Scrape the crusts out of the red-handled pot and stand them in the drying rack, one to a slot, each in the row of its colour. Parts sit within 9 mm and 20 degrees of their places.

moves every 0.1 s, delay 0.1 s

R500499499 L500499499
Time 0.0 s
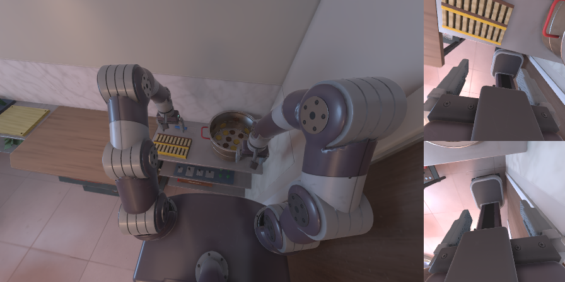C558 R542656320500600500600500490094e545540282 L448662367500600499600500491094e451556317

B502503499
B509510497
B517520495
B525530493
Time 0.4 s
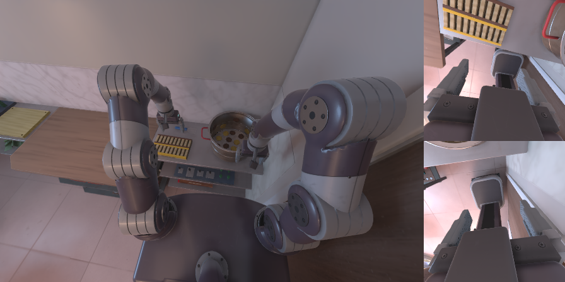C558 R541656321500600500600500490094e543540284 L447661368499600500600500491094e449556320

B532538491
B537543490
B540547489
R501500499 B541548488
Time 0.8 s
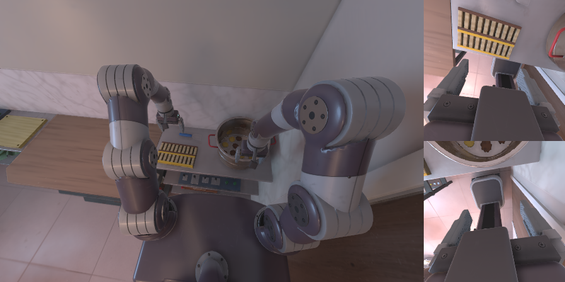C558 R542656320500600500600500490094e545540282 L448662367500600499600500491094e451556318

B540546488
B536542489
B532537491
B525530493
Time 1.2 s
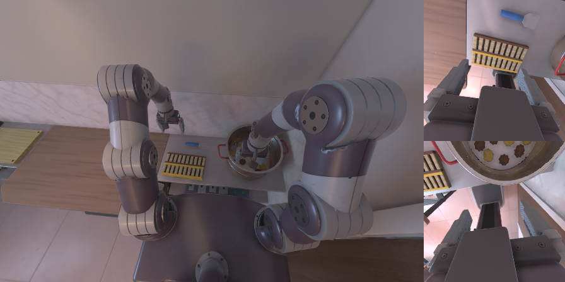C558 R542656319500600500600500490094e546540281 L449662366500600499600500491094e452556316

B517521495
B509511497
hold
hold
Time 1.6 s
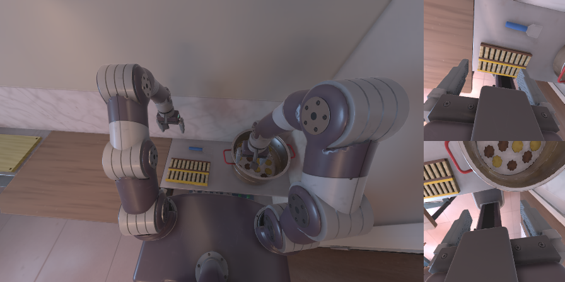C558 R542656319500600500600500490094e546540281 L449662366500600499600500491094e453555316

hold
hold
hold
hold
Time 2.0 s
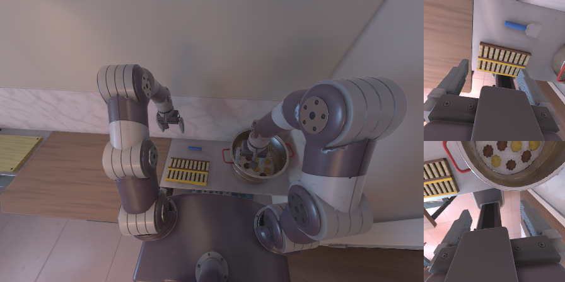C558 R541656320500600500600500490094e545540283 L448662367500600499600500491094e451556318

hold
hold
hold
hold
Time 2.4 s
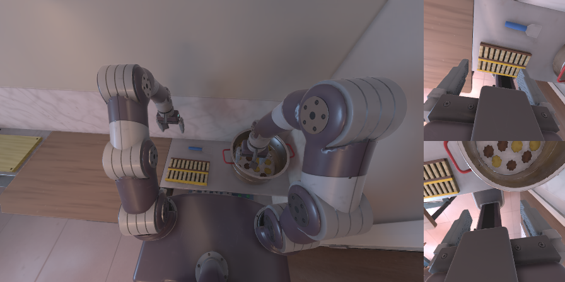C558 R541656320500600500600500490094e545540282 L448662367500600499600500491094e451556318

L500500500
R500499500e500502497 L500503500e500504501
Re501504494 L500506499e500507500
Re501506491 L500508498e500510500
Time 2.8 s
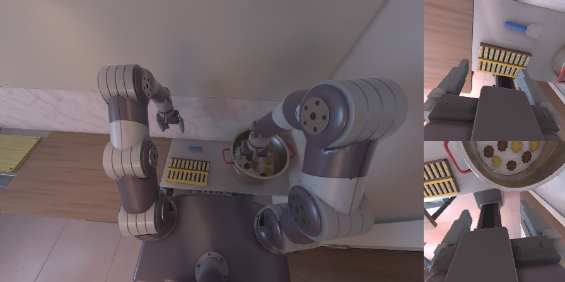C558 R542655320500600500600500490094e545540281 L448662367500600499600500491094e451556318

R500498498e501507490 L500510498e500512500
Re501509488 L501514498e500515500
Re502511487 L501516499e500518500
Re502513486 L500517499e500519500
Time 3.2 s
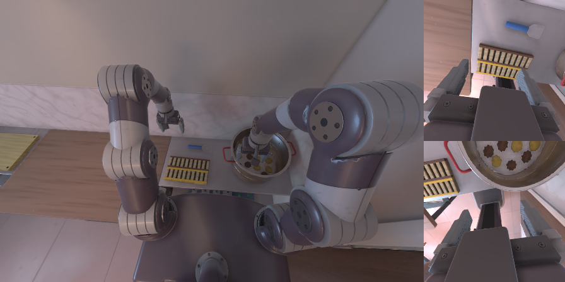C558 R541648320500600500600500490094e546537276 L448662367500600499600500491094e451556318

Re502514486 L500518500e500519500
Re502515486 L500519499e500520501
Re502515487 L500520499e500520501
Re502515488 L500520499e500520501
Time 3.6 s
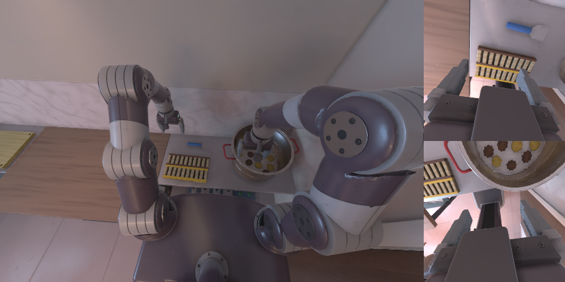C558 R541640320500600500600500490094e547535269 L448663367500600499600500491094e451556318

Re501515489 L500519499e500520501
Re501516489 L500518499e500519500
R500500499e501516490 L501516499e500518499
Re501516491 L501514499e500517499
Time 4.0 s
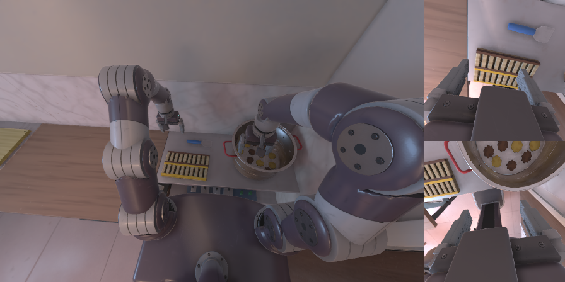C558 R541632320500600500600500490094e547534264 L448663367500600499600500491094e451557318

Re501514492 L500511499e500514499
Re501511495 L500509499e500511500
Re500507498 L500506499e500508500
L500503499
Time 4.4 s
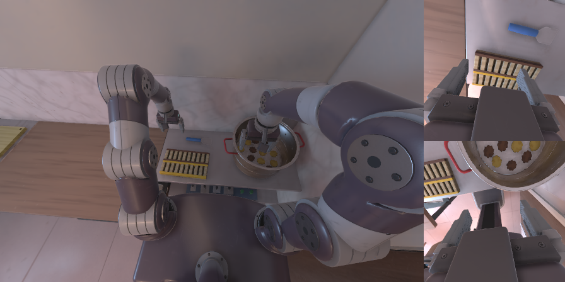C558 R541626320500600500600500490094e548533261 L448662367500600499600500491094e451556318

hold
hold
hold
R503504500500500500460 L504503501500504500460
R506507500500500500460 L509507503500509500460
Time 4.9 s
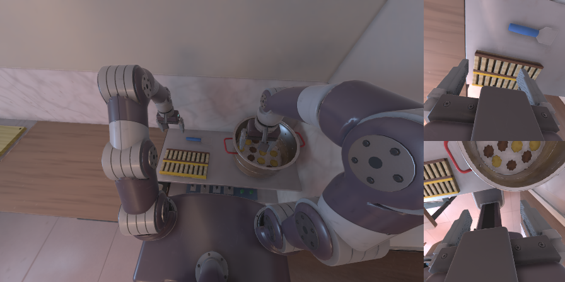C558 R542627320500600500600500490094e548533262 L448662367500600499599500490094e451557318

R507507501500500500460 L514513506500516500460
R507507501500500500484 L519518508500522500500
R510509502 L522520510501526500500
R513511502 L523521510501528500500
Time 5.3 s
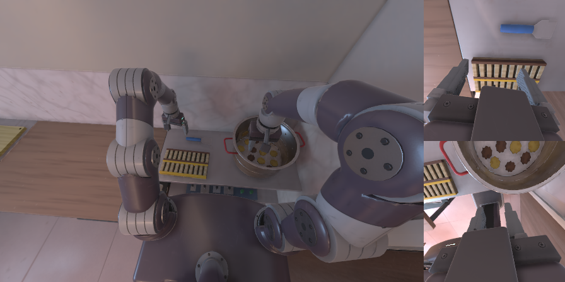C558 R544630321500600499600500490037e548534264 L455669370500600498593500464094e456563323

R514513503 L523522510501528499465
R515513504 L523522510501528499500
R516512504 L522521509501529500500
R517512504 L521519509501529500500
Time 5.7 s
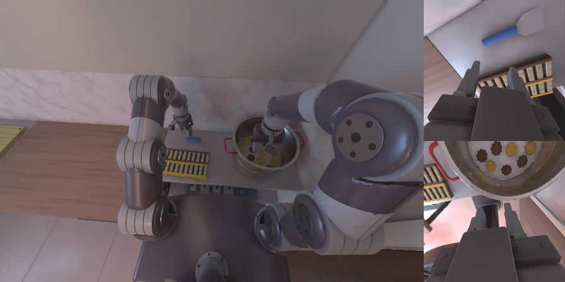C558 R551636323500600499600500490037e549535270 L465679375500600499569499428053e461571329

R518511505501499500500 L520518509501528500500
R518509506 L519517508501528499500
R517508505 L516515507501529499500
R515508504 L513514506501529500500
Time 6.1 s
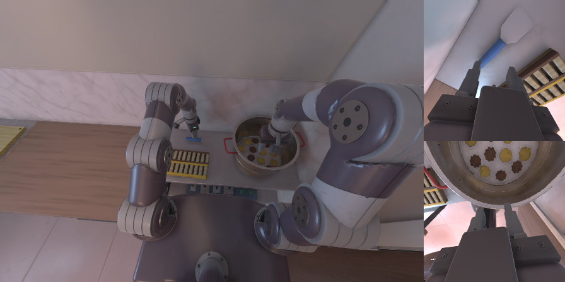C558 R559641325499600500600501491037e551537275 L473687379500600499532499405050e466579332

R512506503 L509512504501526500500
R510504503 L507509502500523500500
R508504502 L504507500500518500500
R507503502 L501506500501512500500
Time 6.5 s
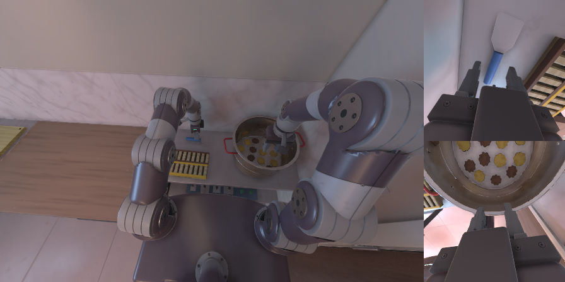C558 R564644327500600500600500491037e553538278 L477692381500600499495499400050e468584334

R504501501 L500503500501506500500
R501500500
hold
hold
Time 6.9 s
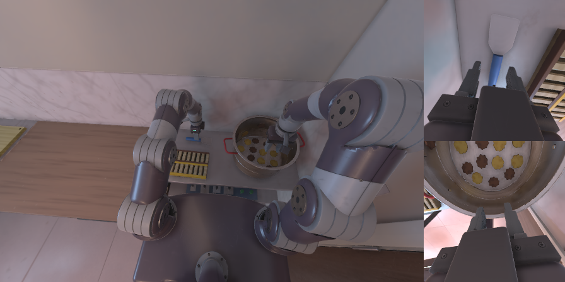C558 R565644328500600500600500491037e554538279 L477694381500600500487500401050e468585334

hold
hold
R499499498 L499498498
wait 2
R500499499
